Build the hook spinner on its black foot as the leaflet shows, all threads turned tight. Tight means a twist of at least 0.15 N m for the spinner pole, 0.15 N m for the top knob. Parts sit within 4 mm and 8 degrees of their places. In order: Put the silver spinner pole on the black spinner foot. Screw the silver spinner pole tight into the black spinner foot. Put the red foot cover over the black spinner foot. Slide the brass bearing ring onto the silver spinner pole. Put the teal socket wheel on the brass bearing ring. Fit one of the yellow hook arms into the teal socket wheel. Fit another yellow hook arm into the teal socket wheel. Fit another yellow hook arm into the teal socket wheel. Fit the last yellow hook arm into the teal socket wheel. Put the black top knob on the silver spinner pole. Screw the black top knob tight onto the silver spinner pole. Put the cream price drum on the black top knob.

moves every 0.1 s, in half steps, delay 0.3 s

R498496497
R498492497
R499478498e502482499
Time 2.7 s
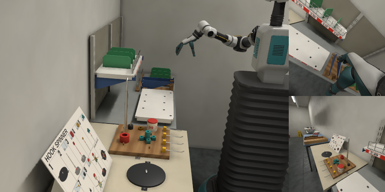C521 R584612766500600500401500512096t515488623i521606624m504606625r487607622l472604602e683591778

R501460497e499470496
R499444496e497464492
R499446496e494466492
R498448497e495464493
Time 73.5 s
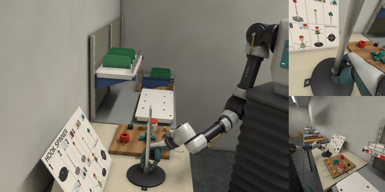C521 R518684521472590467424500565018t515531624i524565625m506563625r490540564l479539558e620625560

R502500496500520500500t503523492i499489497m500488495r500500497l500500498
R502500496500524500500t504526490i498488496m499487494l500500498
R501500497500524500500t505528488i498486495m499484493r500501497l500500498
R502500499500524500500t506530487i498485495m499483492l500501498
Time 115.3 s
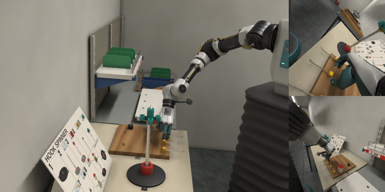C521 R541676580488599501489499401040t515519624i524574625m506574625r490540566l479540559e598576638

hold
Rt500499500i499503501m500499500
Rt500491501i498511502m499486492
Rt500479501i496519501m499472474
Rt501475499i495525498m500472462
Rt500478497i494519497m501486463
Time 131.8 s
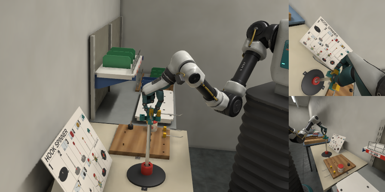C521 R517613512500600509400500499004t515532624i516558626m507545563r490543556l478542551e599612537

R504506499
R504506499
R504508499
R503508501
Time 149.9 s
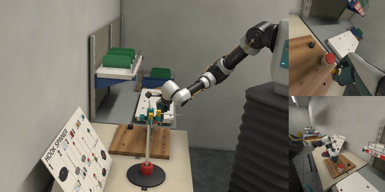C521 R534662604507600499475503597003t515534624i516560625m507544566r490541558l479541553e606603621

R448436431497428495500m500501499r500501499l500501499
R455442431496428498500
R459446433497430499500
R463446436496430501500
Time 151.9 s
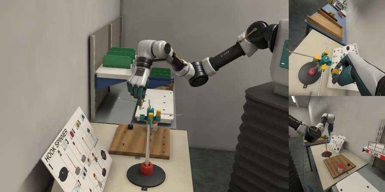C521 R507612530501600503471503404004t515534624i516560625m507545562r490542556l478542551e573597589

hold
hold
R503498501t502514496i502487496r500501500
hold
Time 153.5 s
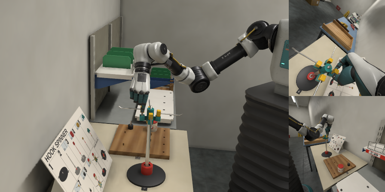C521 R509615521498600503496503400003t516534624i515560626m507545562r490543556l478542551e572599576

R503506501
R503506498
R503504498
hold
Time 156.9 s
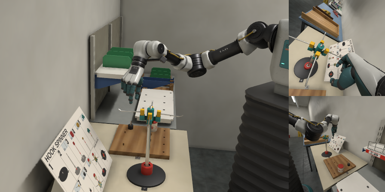C521 R499616547499600499459499409026t515518624i515575626m506544574r490541563l478539558e575589608

R494568597501528497500r500499501
R497568594501528497500
R499570593502528499500
R499570593503528501500
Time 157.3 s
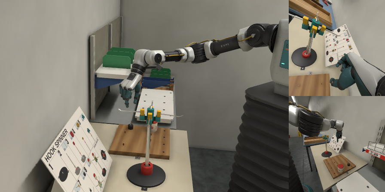C521 R496630568501600499440500420026t515518624i515575626m506544574r490541565l479539559e580577625

R501570594501528502500
R504568594501528502500
R504568594501530502500
R505568591501530502500
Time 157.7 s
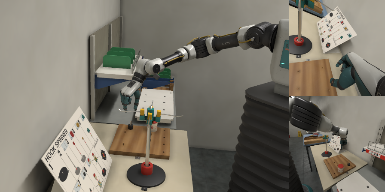C521 R495646589503600499425502434026t515518624i515575626m506544574r490540566l479539559e584572630

R507564585502528503500
R506554559504520502500
R504542531504512502500
R501522509
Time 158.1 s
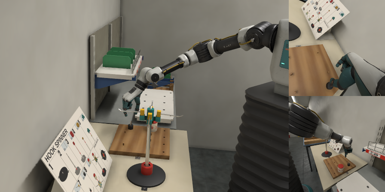C521 R496662610502600498412501452026t515518624i515575626m506544574r490540566l479539559e588579630

hold
R503496498500500500500
hold
hold
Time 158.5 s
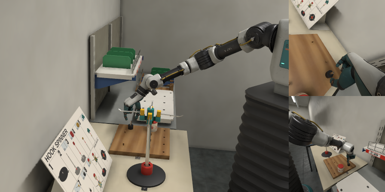C521 R496672619500600500408500462026t515518624i515575626m506544574r490540566l479539559e590586627

hold
hold
R502494496
R504494495
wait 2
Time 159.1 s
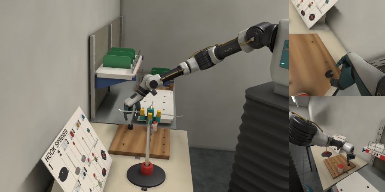C521 R496672619500600500408500462026t515518624i515575626m506544574r490540566l479539559e590586627

hold
Rt500499500i500502500m500500501
Rt500493501i501509501m499500509
Rt500482501i503519501m498514535
Rt500476500i507524499m499537547
Rt500477498i505520498m499558539
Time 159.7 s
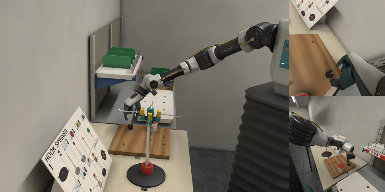C521 R497672619500600500408500461026t515518624i515576626m506544574r490540566l479539559e590586627

Ri506512497m502544517
Ri503505499m502526502
Rm501512499
hold
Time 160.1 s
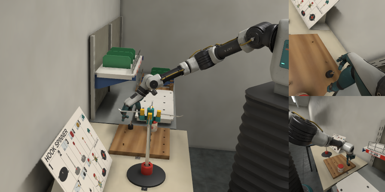C521 R497672619500600500408500461079t515494625i521601626m504577623r490540566l479539559e590586627

R503502498t500511501i500485501m500488500
R501512497i500488501m500488500
R501520497t500514501i500488500m500488500
R501524494t500511500i500490500m500488500
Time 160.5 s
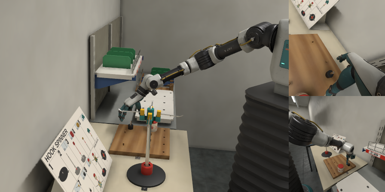C521 R497672619500600500408500461096t515488623i524606624m506605625r490540566l479539559e590586627

R502524496t500512500i500488500m500488500
R502522496503500501500t500511500i500488500m500488500
R502522496t500511500i500490500m500495500
R502522496t500503500i500495500m500495500
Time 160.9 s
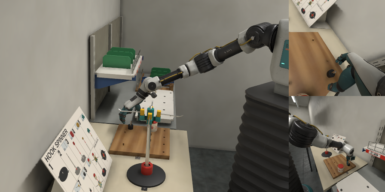C521 R496676619500600500408500462071t515504625i523590625m506590625r490540566l479539559e589590623

R503516498t500502500i500497500m500496500
R503506498t500498500m500499500
Rt500504499i500497499m500499499r500500499l500500499
Rt500503500i500499500m500499500r499500500l500500501
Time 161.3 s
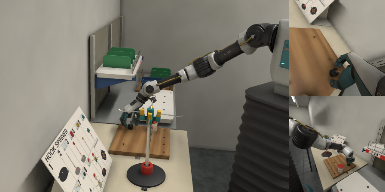C521 R496682619500600500408500461047t515516625i523576626m506579625r490540566l479539559e587595617

Rt500504500i500498500m500497500l500499500
Rt500499500i500501500m500501500r500500501l500500501
Rt500505500i500495500m500495500
hold
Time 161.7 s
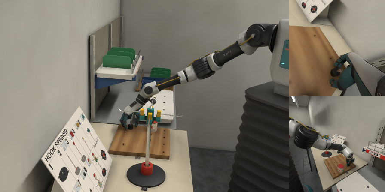C521 R496684619500600500408500462043t515517624i523574625m506576625r490540565l479539559e587595615

hold
R503492498t500504500i500495500m500495500
Rt500504500i500495500m500495500
R502494496t500504500i500495500m500495500
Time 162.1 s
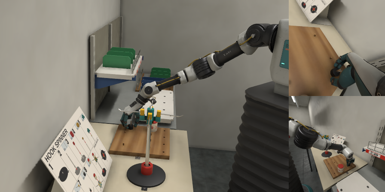C521 R496684619500600501408500462034t515522624i523570625m506572625r490540566l479539560e587595615

Rt500504500i500495500m500495500
Rt499500500i500495500m500495500
Rt500501500i500499500m501500500
Rt501513497i499496498m500496498r500500498l500500499
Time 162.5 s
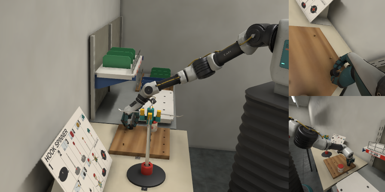C521 R496683619500600501408500462025t515525625i523565626m506566625r490540566l479539560e587595615

Rt502524493i499492497m500492496r500500497l501500497
Rt503530489i498487495m499487494
R503490498t503527490r500500497l501501497
R503474493500498500500t503527490i498485495m499486494r500500497l501500497
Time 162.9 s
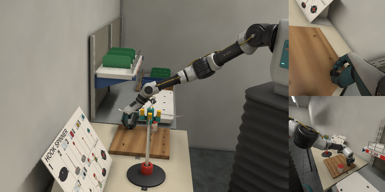C521 R496683619500600501408500462022t515527624i523563625m506565625r490540565l478539559e587595615

R504454485499494498500r500500497
R508440458497482495500r500500497l500500498
R510428433494470495500
R511422417494464495500r500501497l500500498
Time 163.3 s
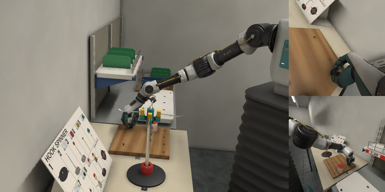C521 R496681618500600500408500460020t515529624i524563625m506565625r490540561l479540555e587594617

R512418412495462493500
R512418412495462493500l500501498
R514416410495462493500
R514416410497464495500r499501499
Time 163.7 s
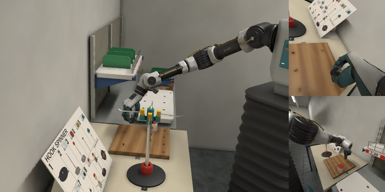C521 R498666604504600498419502441020t515529624i524563625m506565625r491540558l479540553e588586625

R515416412497464495500
R519416414496466498500r499501499l500501499
R520418416496466498500
R521416415497466499500
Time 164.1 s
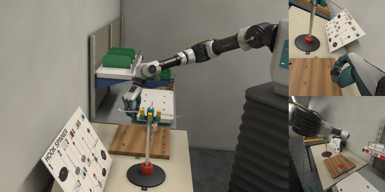C521 R500649585509600497438504422020t515529624i524563625m506565625r490541557l479541552e584578627

R522418412497468499500r500502499
R525420413498468501500
R526420414498468504500
R528422413499468506500
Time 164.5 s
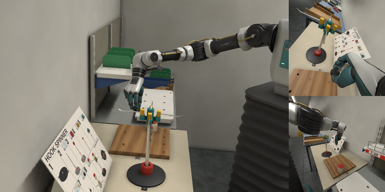C521 R504632567510599498460502408020t515529624i524563625m506565625r490542556l478542551e580576625

R530424409499470506500
R531430408497470507500
R532436405497468507500
R532448402500470507500
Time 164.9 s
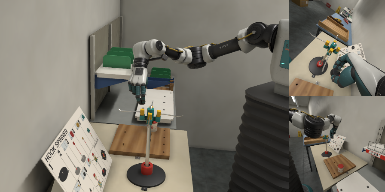C521 R509615548508600499483501402020t515529624i524563625m506565625r490543556l478542551e575582615

R532464405501474509500
R524490430502480506500
R514510461502488503500
R509512484
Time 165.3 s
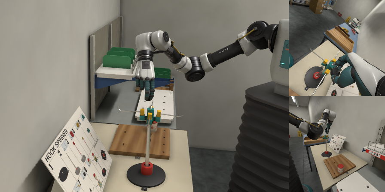C521 R515603528502600499505499400020t515529624i524563625m506565625r490543556l478542551e570591593

R505502497498498501500
R503498501
hold
hold
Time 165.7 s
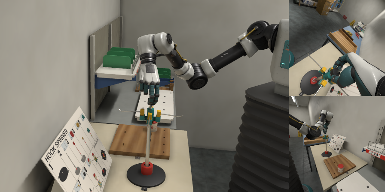C521 R518605520500600501513501401020t515529624i524563625m506565625r490543556l478542551e570596579

hold
hold
R503498501
hold
